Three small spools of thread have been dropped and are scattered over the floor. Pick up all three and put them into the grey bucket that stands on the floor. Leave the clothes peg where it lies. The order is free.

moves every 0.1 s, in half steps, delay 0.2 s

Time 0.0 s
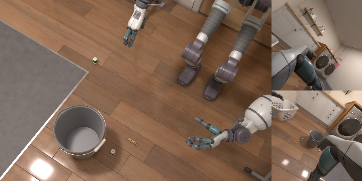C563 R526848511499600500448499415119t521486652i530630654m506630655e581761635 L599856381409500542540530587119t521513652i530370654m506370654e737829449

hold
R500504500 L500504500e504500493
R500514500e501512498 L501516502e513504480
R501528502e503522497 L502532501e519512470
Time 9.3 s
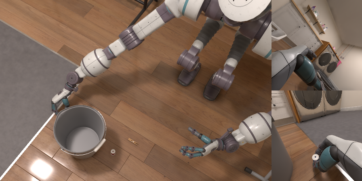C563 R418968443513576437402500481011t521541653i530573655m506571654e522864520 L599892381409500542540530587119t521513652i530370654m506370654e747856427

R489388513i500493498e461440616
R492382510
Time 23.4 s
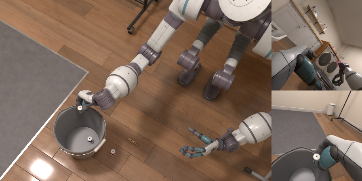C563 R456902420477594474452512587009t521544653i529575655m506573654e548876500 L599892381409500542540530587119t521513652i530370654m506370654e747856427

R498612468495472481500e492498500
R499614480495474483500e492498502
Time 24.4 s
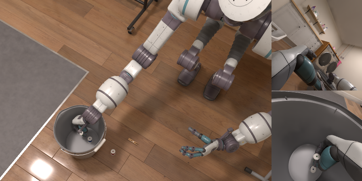C563 R456955406518593468426534558009t521544653i530574654m506572653e541872493 L599892381409500542540530587119t521513652i530370654m506370654e747856427

R499514502t500499500i500500499
R501506502i500501499m500501500
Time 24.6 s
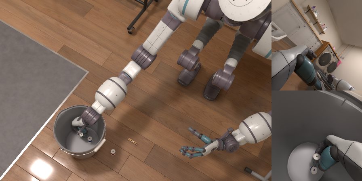C563 R455960406520593468426536556009t521544653i530575655m506572653e540871492 L599892381409500542540530587119t521513652i530370654m506370654e747856427

Rt500499499m500502500
Ri500501500
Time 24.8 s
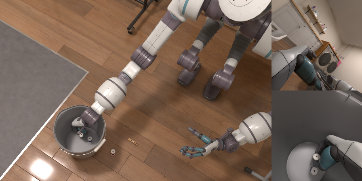C563 R455962406520593468426536556010t521543653i530575655m506572653e540871491 L599892381409500542540530587119t521513652i530370654m506370654e747856427

Rt500497500i500503500m500504500
Rt500493500i500507500m500507500
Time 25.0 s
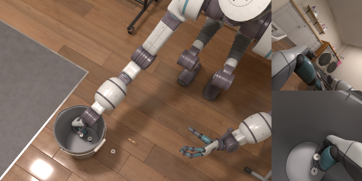C563 R455962407520593468426536556012t521542653i530576654m506573653e540871491 L599892381409500542540530587119t521513652i530370654m506370654e747856427

Rt500493501m500507501
Rt500494500
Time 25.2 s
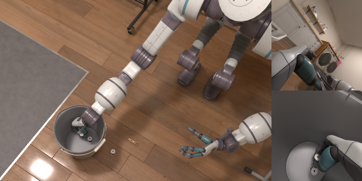C563 R455962407520593468426536556014t521542653i530577654m506575653e540871491 L599892381409500542540530587119t521513652i530370654m506370654e747856427

Ri500501500
Ri500499500
